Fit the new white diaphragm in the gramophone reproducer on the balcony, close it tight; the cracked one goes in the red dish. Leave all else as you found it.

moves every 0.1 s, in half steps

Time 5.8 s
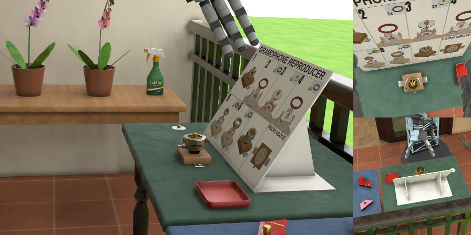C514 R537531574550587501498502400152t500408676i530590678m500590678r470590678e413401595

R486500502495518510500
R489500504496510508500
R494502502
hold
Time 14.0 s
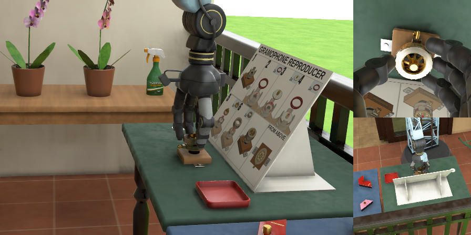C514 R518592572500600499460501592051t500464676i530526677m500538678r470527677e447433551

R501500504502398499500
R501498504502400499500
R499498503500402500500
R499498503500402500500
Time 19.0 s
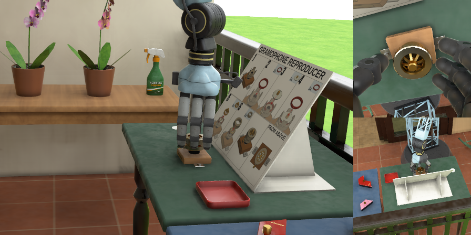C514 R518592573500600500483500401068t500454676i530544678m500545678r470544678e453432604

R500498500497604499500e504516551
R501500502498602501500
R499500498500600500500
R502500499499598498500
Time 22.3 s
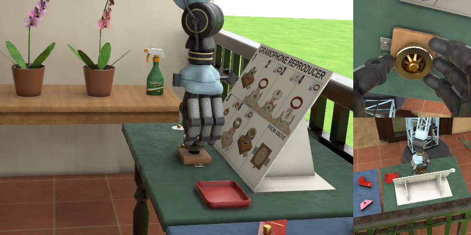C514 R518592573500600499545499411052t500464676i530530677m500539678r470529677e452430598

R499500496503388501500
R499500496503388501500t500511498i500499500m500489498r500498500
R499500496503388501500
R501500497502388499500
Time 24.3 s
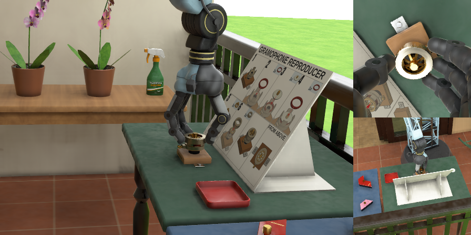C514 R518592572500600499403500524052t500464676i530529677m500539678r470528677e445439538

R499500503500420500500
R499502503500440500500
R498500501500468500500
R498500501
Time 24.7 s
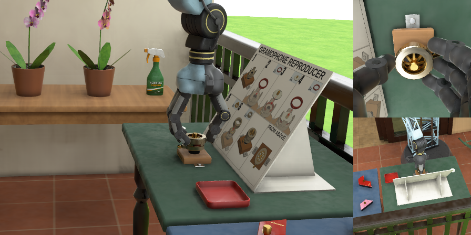C514 R518592572500600499401500487052t500464676i530529677m500539678r470528677e445442533

hold
Rt500509498m500488498r500501500
Rt500506499m500492499
Rt500502500m500498500r500500499
Rt500499500m500501500r500499500
Ri500501500r500501500
Rt500499500i500502500m500501500
Rm500501500r500502500
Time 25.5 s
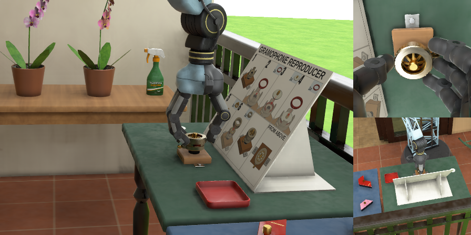C514 R518592572500600499401500488055t500462676i530530677m500541679r470528677e445442533

R500500500500506500500t500497500i500504500m500503500r500504500
R500500500500526500500t500493500i500509501m500507500r500510501
R500500500500550500500t500489500i500512501m500508500r500514501
R500500500500574500500t500493500i500510501
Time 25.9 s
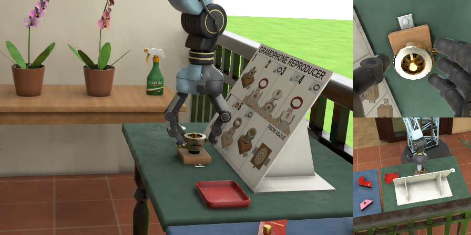C514 R518592572500600499400500507066t500457676i530538678m500546679r470537678e445441535

R500500500500590500500m500502499r500507500
R499498498500598500500i500503500m500499499e505476542
R498498501499600498500m500497500
R498498501499602498500m500497500
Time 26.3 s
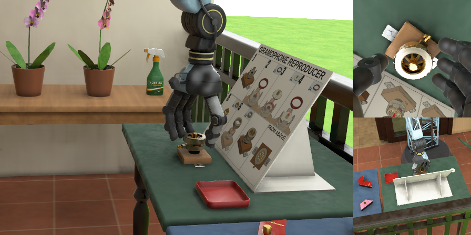C514 R518592572500600500436501577070t500453676i530544678m500547678r470544678e446436545

R498498501500602500500
R499498498500602500500
R499500498498604501500m500499500
R499500503498604501500
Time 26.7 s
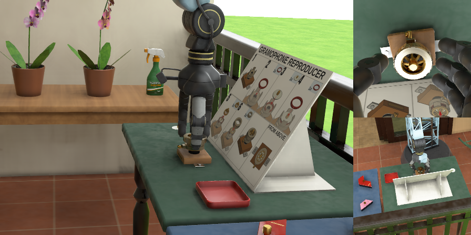C514 R518592572500600499508501600069t500453676i530544678m500545678r470544678e448432556

R499498503500606500500
R498498501500606500500
R497500499498608501500
R500500500498610501500
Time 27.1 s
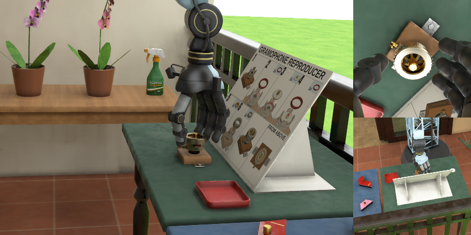C514 R517592572500600500570500571068t500453676i530544678m500545678r470544678e449429568

R501498502499610498500
R500498500499610498500
R498500501498612501500e505500553
R499500503498612501500
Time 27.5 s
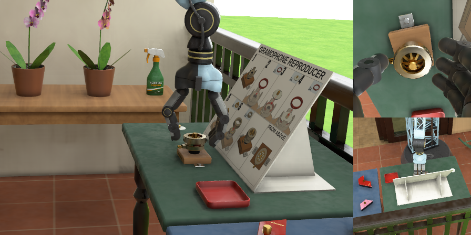C514 R517591572500600500599500485068t500453676i530544678m500545678r470544678e450428580

R501500502500610500500
R501500502500610500500
R500500500498612501500
R500500500497610499500
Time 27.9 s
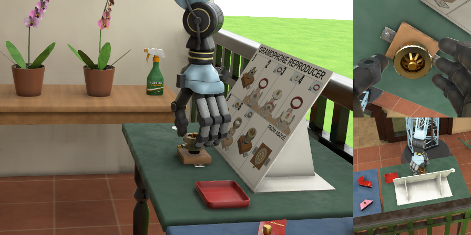C514 R518591573500600500555500417068t500453676i530544678m500545678r470544678e451429592

R501498502497608499500
R500500500498606501500
R503500501500606500500
R500500500499606498500
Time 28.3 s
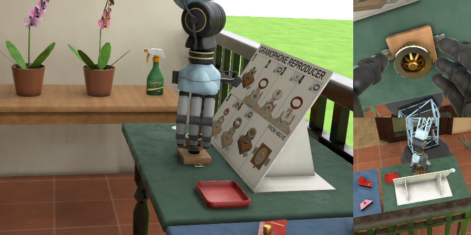C514 R518591573500600500478500402068t500453676i530544678m500545678r470544678e452432604

R499498498497604499500
R500500500498600501500
R502502499498598501500
R502500499498598501500
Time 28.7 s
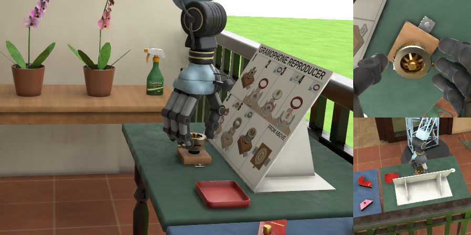C514 R518591572500600500417500444068t500453676i530544678m500545678r470544678e453436616

R500500500500598500500
R500500500499596498500
R499500498498592501500
R500500500498578501500
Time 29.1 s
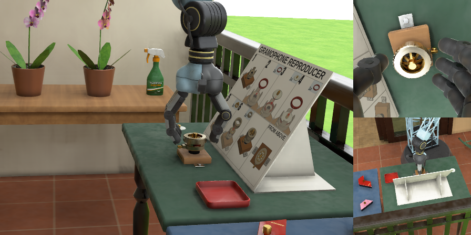C514 R518591573500600500401500510068t500453676i530544678m500545678r470544678e454442627

R500500500500556500500
R499500498500528500500
R499500498500508500500
hold
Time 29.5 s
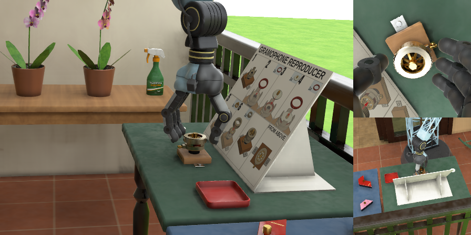C514 R518591572500600500404500529068t500453676i530544678m500545678r470544678e454444630

hold
Rt500503500i500498500m500498500r500498500
Rt500506500i500494500m500494500r500494500
Rt500510500i500491500m500491500r500491500
Rt500511500i500489500m500489500r500489500
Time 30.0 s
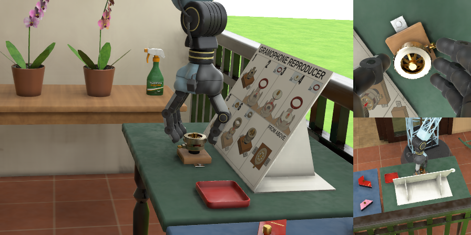C514 R518591572500600500404500529059t500458676i530540678m500540678r470539678e454444630

Rt500503499i500499500m500499500r500499500
R500500500500496500500t500504498i500500499m500498499r500500499
R501500502500476500500t500507497i500500499m500496498r500500499
R501500502500452500500t500508498i500498499m500495499
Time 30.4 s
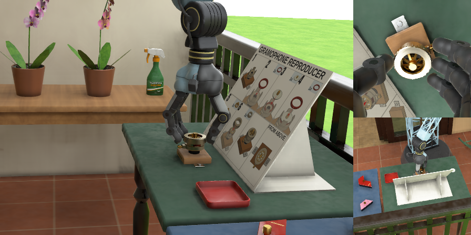C514 R518591572500600500402500522054t500461675i530536677m500539678r470536677e454443629

R498498501500428500500t500509498i500496500m500493499r500496500
R498498501500410500500
R498498501500402500500t500509499
R498498501502402499500i500498500m500492499r500498500
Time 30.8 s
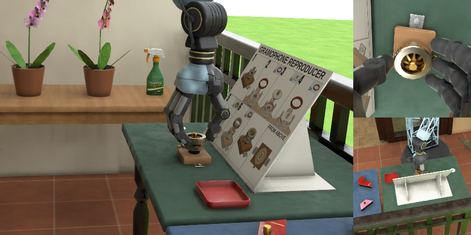C514 R518591573500600499408500461053t500462675i530532677m500539678r470532677e454438621

R496498501502402499500t500510499
R496498501501400502500m500491499
R496500501501398502500i500499500
R497500499502396499500
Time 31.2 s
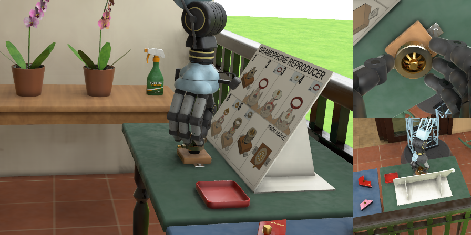C514 R518591573500600499458499409053t500463676i530531677m500539678r470531677e453434610

R497500499502394499500t500510498i500498500m500489499r500498500
R497500499500392500500
R497500499501392502500
R497500497503392501500
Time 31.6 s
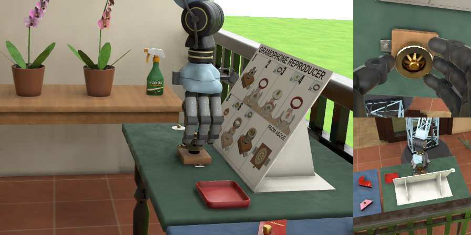C514 R517591573500600499536499407053t500464676i530530677m500540679r470530677e451430599

R499500496503390501500
R499500496503388501500
R501500497500388500500
R501500497502388499500
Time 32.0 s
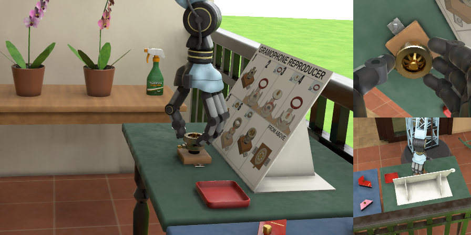C514 R517591573500600499593499463053t500463676i530529677m500539679r470529677e450428587

R501500497503388501500
R501500497501388502500
R502500499501388502500
R502500499501388502500
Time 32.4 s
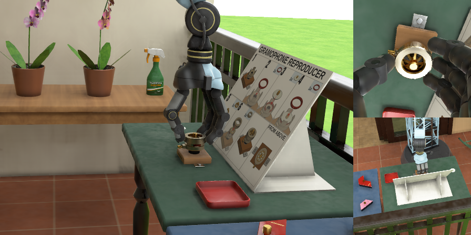C514 R517591572500600499590500544053t500463676i530529677m500539679r470529677e449428574

R502500499503390501500
R502500499503392501500
R503500501501392502500
R503500501500392500500
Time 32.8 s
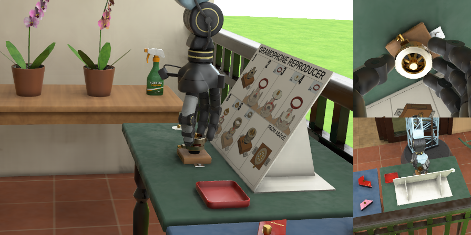C514 R517591572500600499529501596053t500463676i530529677m500539679r470529677e448430562

R503500501500394500500e495516439
R501500502500396500500
R501502502501398502500
R501500504501398502500
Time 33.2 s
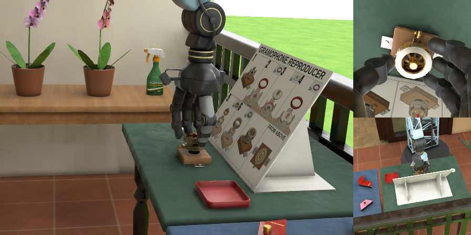C514 R518591572500600499453501588053t500463676i530529677m500539679r470529677e446433549

R501500504501398502500
R499500503502400499500
R499502503502402499500
R499500503500406500500
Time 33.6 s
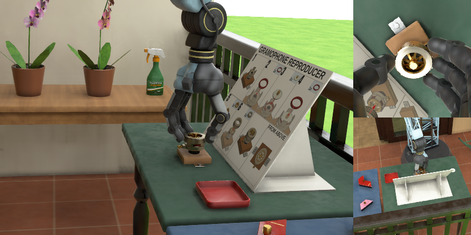C514 R518591572500600499405500533052t500463676i530529677m500539679r470529677e445438539

R499500503500420500500
R498500501501440502500
R498502501500468500500
hold
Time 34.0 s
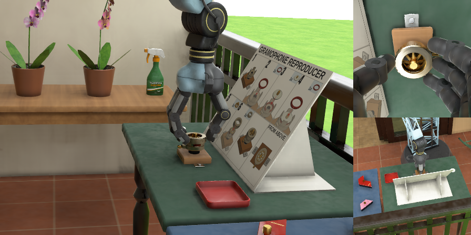C514 R518591573500600499401500488052t500464676i530529677m500539679r470529677e445442533

R498500501
hold
hold
R500494500501500502500
R500488500
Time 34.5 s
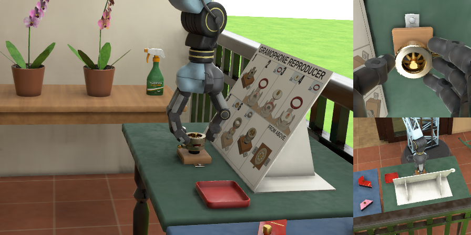C514 R518591573500600499401500487052t500464676i530529677m500539679r470529677e444442533

R500484500
R500478500t500508498m500488497
R500472500500508500500t500509498i500499500m500486497r500499500
R496468506500520500500
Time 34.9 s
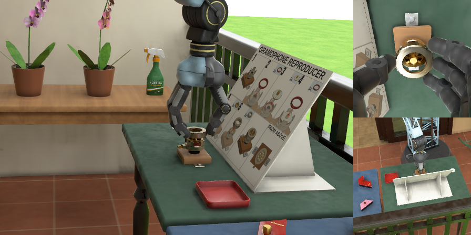C514 R518587572500600499401500488051t500465676i530529677m500540679r470529677e442439533

R486476523499546498500e490468528
R477490541500570500500e497466549
R472502545500584500500e504466564
R474506542500586500500
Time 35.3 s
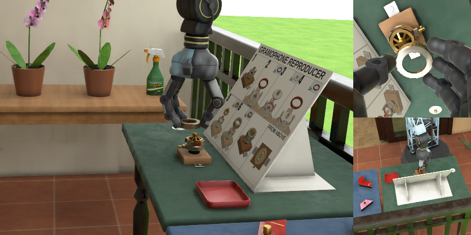C514 R514584579500600500406500535051t500465676i530529677m500539679r470529677e441432542

R475508540500586500500t500508499m500487497
R478508536500586500500
R478510535500588500500t500507499
R478508535500588500500m500489498
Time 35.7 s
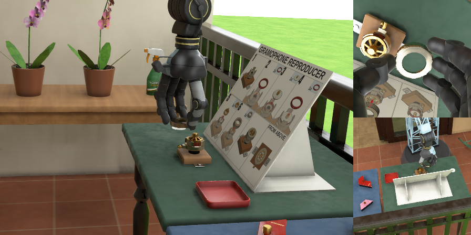C514 R509586587500600500447500585051t500464676i530529677m500539679r470528677e443426557

R478510535498590501500r500501500
R478510535498592501500t500507498i500501500
R478512536500594500500m500490498
R478512535500596500500
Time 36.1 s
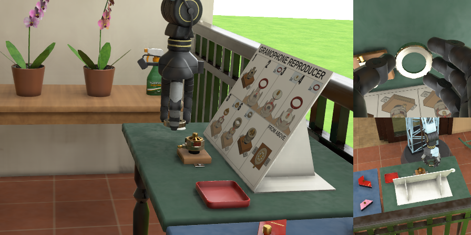C514 R504588595500600500512500599051t500464676i530529677m500539679r470529677e444423573

R478512535500598500500m500488498
R478512536498598501500t500508498i500499500m500487497r500499500
R478512536498600501500t500509498
R476512537500600500500m500486497
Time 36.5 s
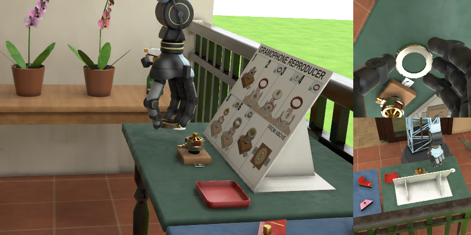C514 R500591602500600500570501572051t500465676i530529677m500539679r470529677e444422589

R476512537500598500500
R475514540498598501500m500487497
R474516542498598501500
R472518545499598498500
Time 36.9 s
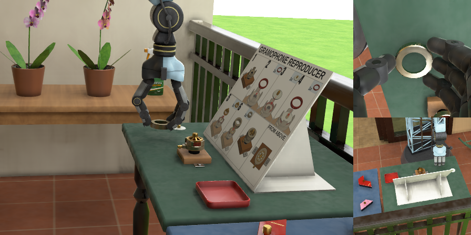C514 R494594611499600500600501496051t500465676i530528677m500539678r470528677e443422605

R474518544499594498500
R475520540498582501500t500508499
R479520534498564501500
R487520519500538500500
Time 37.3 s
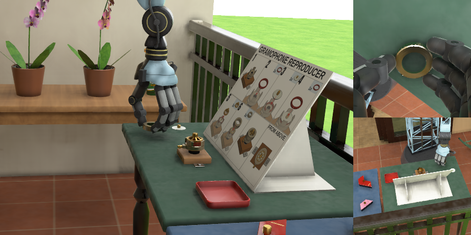C514 R489599620500600500580500439051t500464676i530528677m500539678r470528677e441424619

R496516506500518500500t500508498m500488498
R500510500500506500500t500507498m500489498
Ri500501500r500501500
Rm500490498
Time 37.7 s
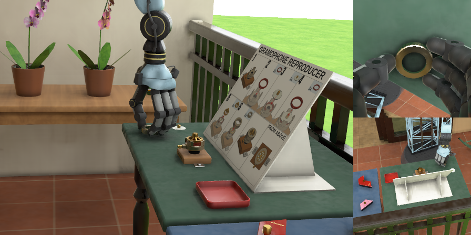C514 R489601621500600500574500433051t500464676i530528677m500539678r470528677e442426621

Rm500488498
Rt500508499m500487498
R500500500502502499500i500499500r500499500
R499502498t500509498
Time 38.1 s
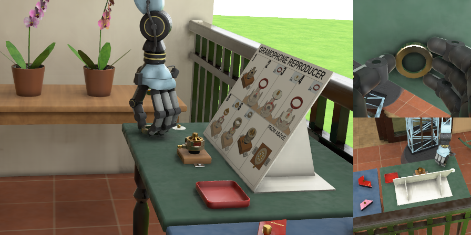C514 R489601621500600500574500432051t500464676i530529677m500539679r470529677e442426620

R499504498
R500506500t500508498m500489498
R500508500t500507499i500501500r500501500
R500508500t500506499m500489498
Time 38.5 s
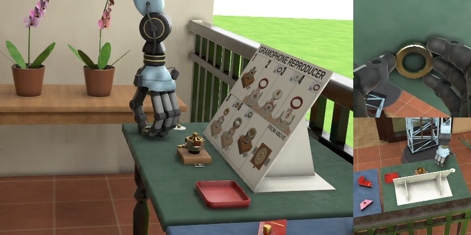C514 R489602620500600500574500432051t500464676i530529677m500539678r470529677e443426620

R500498500
hold
hold
hold
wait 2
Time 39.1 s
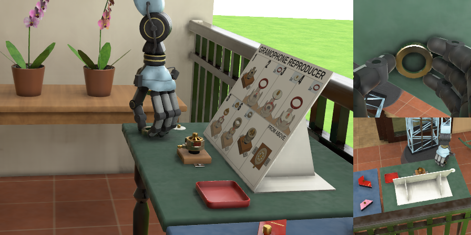C514 R489602620500600501574500432053t500464677i530529677m500540679r470529677e443426620

R500500500t500504499m500494499
Rt500501500m500499500
Rt500499500m500501500
Ri500501500r500501500
Rt500499500i500502500m500501500r500502500
Rt500499500i500502500m500501500r500502500
R500494500t500495500i500505500m500504500r500505500
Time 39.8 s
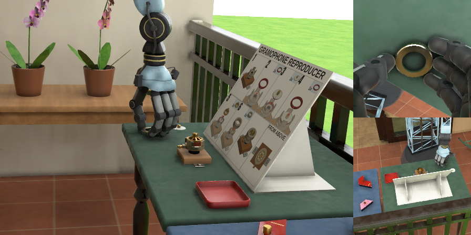C514 R489602620500600501574500432056t500462677i530531677m500541679r470531677e443426620

R500488500t500491499i500510500m500508499r500510500
R498484501t500491500i500512501m500509500r500512501
R499482498m500505500
R504478492499502498500t500497500m500501500
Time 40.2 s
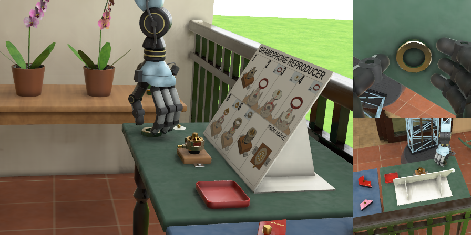C514 R489598620500600501574500432072t500454676i530543678m500549678r470543678e441424620

R510474484499506496500i500503500m500498500r500503500
R514470472500510494500m500497500
R517468463501514491500m500497500r500501500
R520466458503518491500m500497500
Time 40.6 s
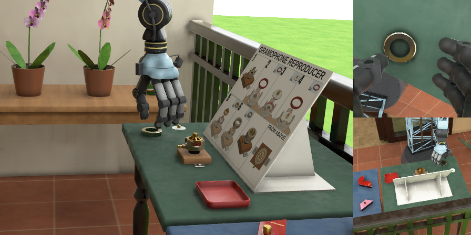C514 R492592614506600501567497426070t500453676i530545678m500547678r470544678e437420617

R521468460501518491500
R519472467502514493500
R513478475500510494500
R508486480
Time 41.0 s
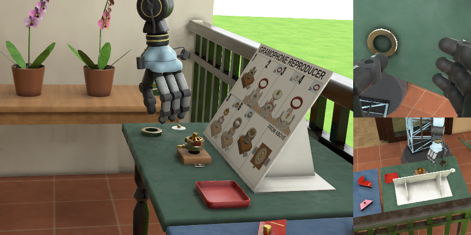C514 R496586607511599501560494420069t500453676i530545678m500545678r470544678e434416611

R507492489
R504496494500500500500
hold
hold
